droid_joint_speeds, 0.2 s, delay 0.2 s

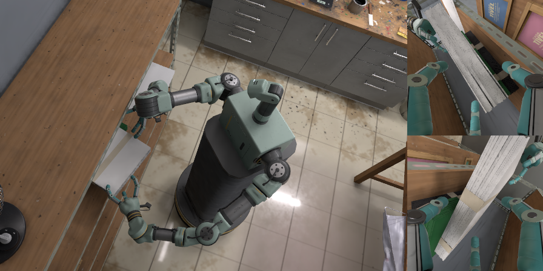R joints 100 0 136 129 75 144 -43, 475 -306 915, 80 41 -44, 39 22 90, 109, tips 0 -63 147, 54 31 147, -54 31 146. L joints 68 17 -84 51 -44 64 67, 608 -62 896, -2 -96 -28, 1 28 -96, 111, tips 0 63 146, 55 -32 147, -55 -31 146. Torso joints 498. Camera 685 404 2428, -31 -32 -89, -88 45 15

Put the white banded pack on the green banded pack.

[0.01, 0.02, 0.01, 0.02, -0.02, -0.01, -0.03, 0.22, 0.000, 0.000, 0.000, 0.000, 0.000, 0.000, 0.000, 0.000, 0.000, 0.00, 0.00, 0.00, 0.00, 0.00, 0.00, 0.00, 0.22, 0.000, 0.000, 0.000, 0.000, 0.000, 0.000, 0.000, 0.000, 0.000, 0.000]
